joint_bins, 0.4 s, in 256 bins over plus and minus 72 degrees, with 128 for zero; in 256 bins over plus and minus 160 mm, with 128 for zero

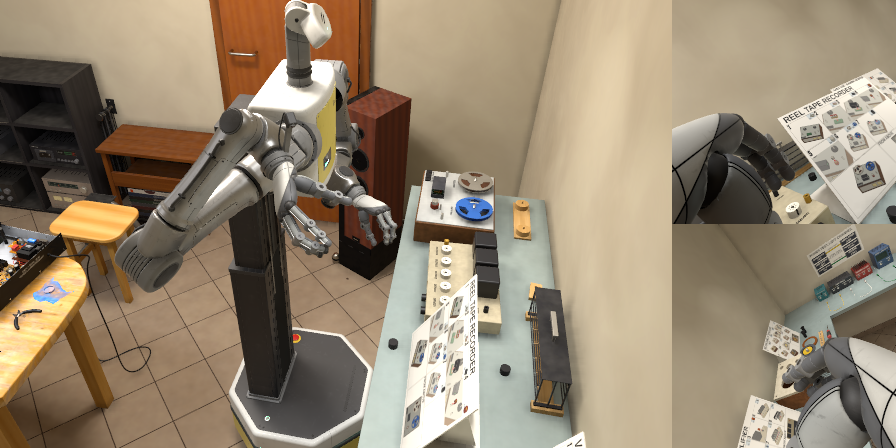R joints -45 66 108 144 -106 104 -49, 258 -533 669, 91 -9 -39, -16 -97 -16, 104, tips 9 -10 133, 25 112 135, 7 113 135, -11 113 131. L joints 0 39 -84 130 -60 -51 87, 281 -16 213, 36 -47 -81, -77 34 -53, 43, tips 14 -21 134, 25 -81 136, 7 -80 135, -11 -43 71. Torso joints 913. Base. Camera 439 -1352 1305, -17 77 -61, 98 21 -1

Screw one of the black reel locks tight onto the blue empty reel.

128 130 129 129 129 129 130 255 128 128 128 128 128 128 128 128 128 128 128 128 128 129 128 128 128 129 129 105 128 128 128 128 128 128 128 128 128 128 128 128 128 122 60 128
